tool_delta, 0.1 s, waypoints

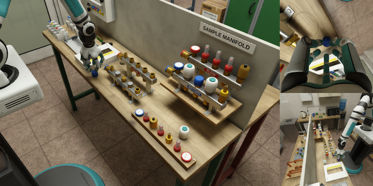R -266 694 979, -4 99 14, -63 -14 76, 38, tips 0 -28 146, 25 -8 145, 15 21 145, -15 21 145, -25 -8 145. Base. Camera 768, -1 68 74, 100 2 0

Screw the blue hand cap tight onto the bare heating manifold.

R500501509500500497506t500498501i504499501m502503501r498503501l496499501 B500500500
